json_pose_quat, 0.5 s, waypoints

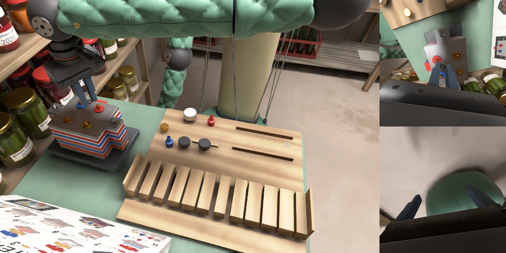R 267 -297 198, -36 34 -87, -87 -46 18, 110. L 767 -259 1020, -1 0 -100, 93 -37 -1, 14. Base. Camera 1115 158 1441, -62 -25 -74, -37 93 -1
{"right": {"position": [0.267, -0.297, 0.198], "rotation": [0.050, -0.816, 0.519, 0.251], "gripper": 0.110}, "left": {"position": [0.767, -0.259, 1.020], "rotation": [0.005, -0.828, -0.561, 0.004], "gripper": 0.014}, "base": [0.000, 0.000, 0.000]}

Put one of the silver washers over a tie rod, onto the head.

{"right": {"rotation": [0.050, -0.816, 0.519, 0.250]}, "left": {"position": [0.789, -0.370, 1.012], "rotation": [0.002, -0.669, -0.743, 0.000], "gripper": 0.000}}
